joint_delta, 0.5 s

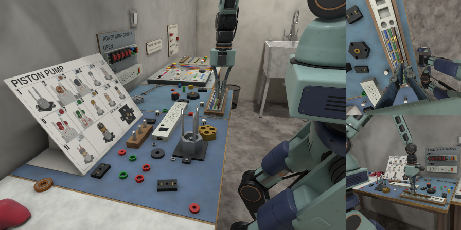R joints 33 40 -11 123 25 22 18, 318 -252 58, 0 5 -100, -99 -13 0, 5. Torso joints 362. Base. Camera 158 589 368, 37 -82 -44, -92 -40 -3

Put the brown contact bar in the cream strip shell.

R509516510496506486494495 B500500500
